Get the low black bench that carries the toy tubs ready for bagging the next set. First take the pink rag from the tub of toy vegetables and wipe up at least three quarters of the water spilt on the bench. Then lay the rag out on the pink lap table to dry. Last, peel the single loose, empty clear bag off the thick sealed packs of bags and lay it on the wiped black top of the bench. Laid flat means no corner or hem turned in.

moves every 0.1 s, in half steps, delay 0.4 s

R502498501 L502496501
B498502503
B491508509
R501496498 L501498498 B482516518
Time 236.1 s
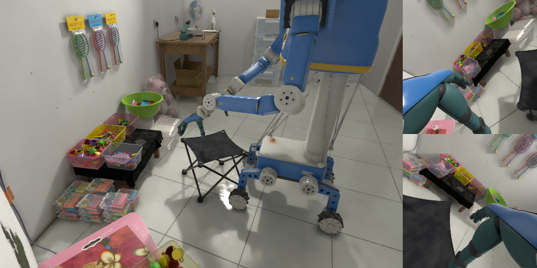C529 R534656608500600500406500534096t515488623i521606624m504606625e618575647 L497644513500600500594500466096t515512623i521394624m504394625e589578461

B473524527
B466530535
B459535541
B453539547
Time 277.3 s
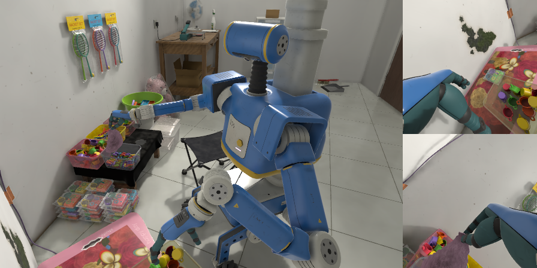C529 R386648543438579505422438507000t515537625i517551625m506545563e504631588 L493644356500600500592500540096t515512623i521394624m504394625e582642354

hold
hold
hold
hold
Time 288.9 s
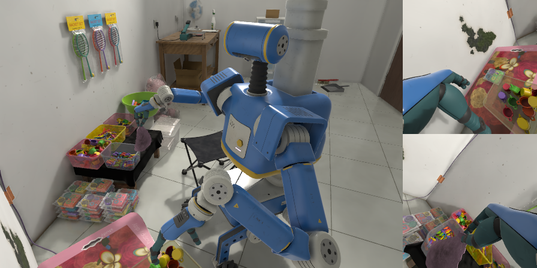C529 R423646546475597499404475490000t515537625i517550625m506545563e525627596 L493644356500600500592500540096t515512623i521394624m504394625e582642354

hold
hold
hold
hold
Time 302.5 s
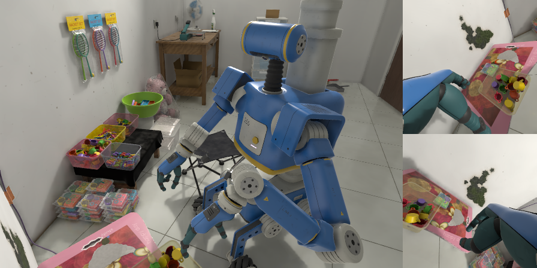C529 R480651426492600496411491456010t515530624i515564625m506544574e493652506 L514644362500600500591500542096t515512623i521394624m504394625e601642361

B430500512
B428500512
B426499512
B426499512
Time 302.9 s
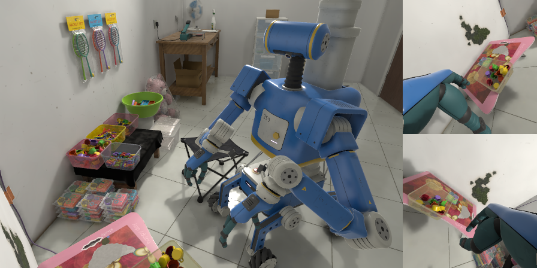C529 R509651435493600496412491453010t515530624i515564625m506544574e522652517 L544644372500600500589500545096t515512623i521394624m504394625e634642375

B425500512
B426500512
B429500512
B433500511
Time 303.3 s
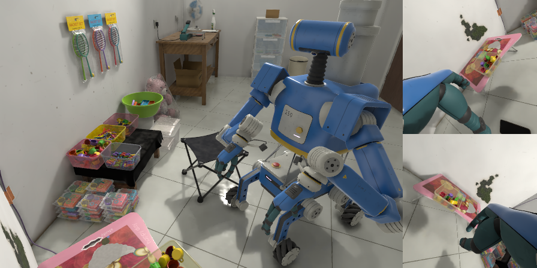C529 R539651445493600495414491450010t515530624i515564625m506544574e548652527 L576644384500600500588500548096t515512623i521394624m504394625e666642390

B436500510
B438500510
B444499509
B449500508
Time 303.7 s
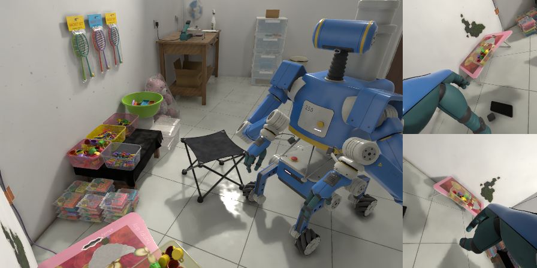C529 R565650455493600495416491447010t515530624i515564625m506544574e569652536 L604644395500600500586500551096t515512623i521394624m504394625e690642402

B455500508
B461500507
B467500505
B475500504
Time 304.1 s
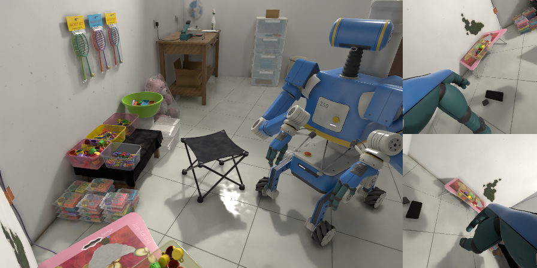C529 R591651466493600495417491444010t515530624i515564625m506544574e595652549 L632644407500600500585500553096t515512623i521394624m504394625e721642419

B482500503
B490500502
B497499500
B500495497
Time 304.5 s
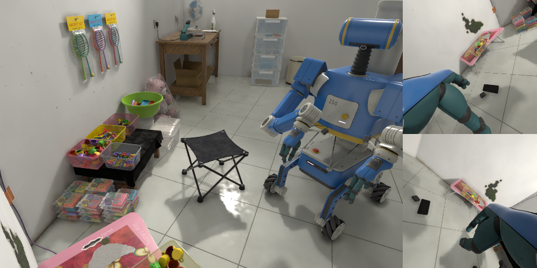C529 R603650472493600495418491443010t515530624i515564625m506544574e605652554 L645643413500600500584500554096t515512623i521394624m504394625e732642425

B501488492
B500479487
R500498504500500500500 B500471482
R500498504 B500465477
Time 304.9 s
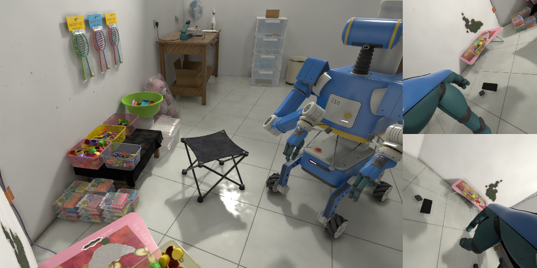C529 R606651474493600495418491443010t515530624i515564625m506544574e609652556 L649644415500600500584500555096t515512623i521394624m504394625e737642428

B500459473
B500453469
B499446465
B499442462
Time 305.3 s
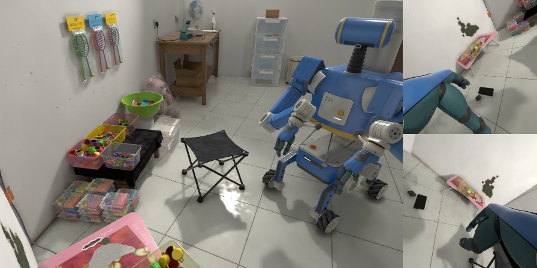C529 R596651489493600496415491447010t515530624i515564625m506544574e603652571 L635644428500600500586500550096t515512623i521394624m504394625e724642436

B499438459
B499434456
B498430454
B498428453
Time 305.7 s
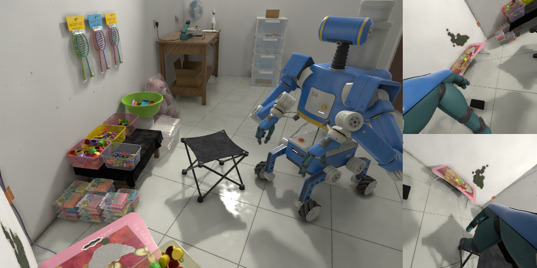C529 R581651514492600496411491455010t515530624i515564625m506544574e597652592 L615644451500600500590500543096t515512623i521394624m504394625e708642449

B498427452
R500496500 B498426452
B498426451
B498427452
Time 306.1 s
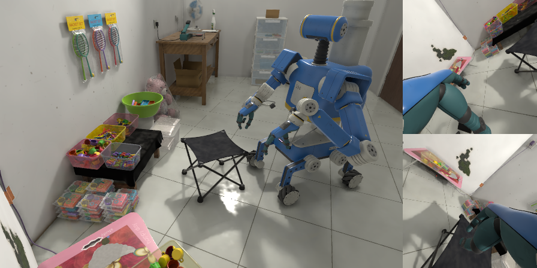C529 R561651561492600497406491468010t515530624i515564625m506544574e588652640 L586644493500600500596500529096t515512623i521394624m504394625e674642480

B498428453
B499431455
B499435457
B499439459
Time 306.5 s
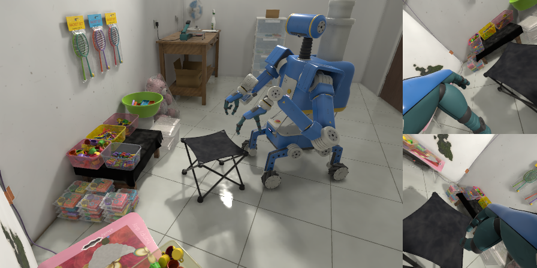C529 R550650602492600498402491480010t515530624i515564625m506544574e586652671 L566644532500600500599500517096t515512623i521394624m504394625e655642504

B499442462
B499448466
B499453470
B500460474
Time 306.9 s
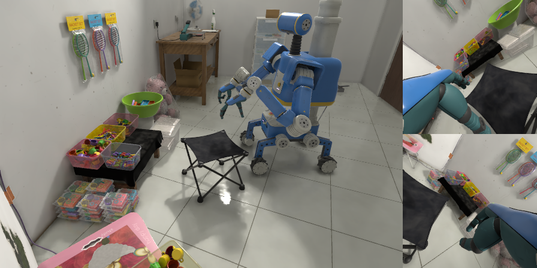C529 R544651647491600500401491493010t515530624i515564625m506544574e588651712 L550644575501600500600499504096t515512623i521394624m504394625e635642537

B500468478
B500474482
B500481488
B500489493
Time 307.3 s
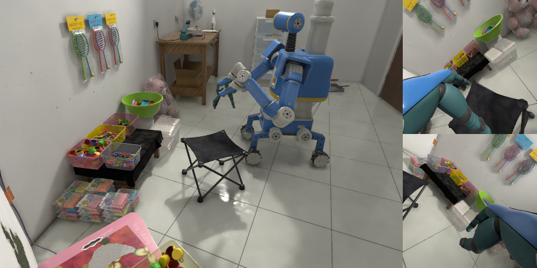C529 R543650681491600500400491503010t515530624i515564625m506544574e594651742 L542643609500600500600500494096t515512623i521394624m504394625e622642563

B502497496
B508501495
B520503489
B533505481
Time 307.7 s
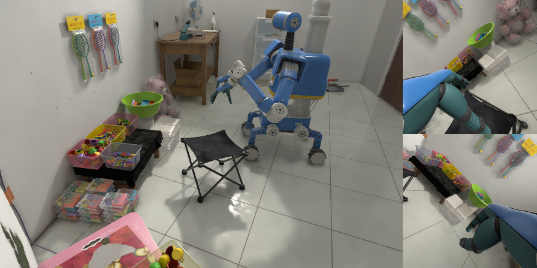C529 R544650697491600500401491508010t515530624i515564625m506544574e598651758 L540643625500600500599500489096t515512623i521394624m504394625e617642578

B544506474
B553507469
B560507465
B564508463
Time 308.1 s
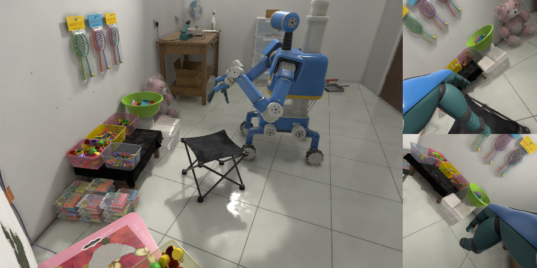C529 R539650700491600501401491510010t515530624i515564625m506544574e596651760 L533643628500600500599500487096t515512623i521394624m504394625e611642580

B565508462
R502498501 B563508462
B558507465
B553507468
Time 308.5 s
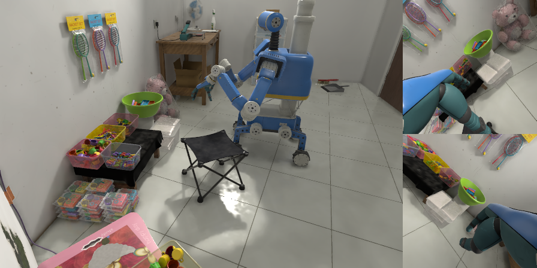C529 R517651712492600502402491519010t515530624i515564625m506544574e581651766 L504644641500600500597500477096t515512623i521394624m504394625e580642585

B544506474
B532504481
B520503488
hold
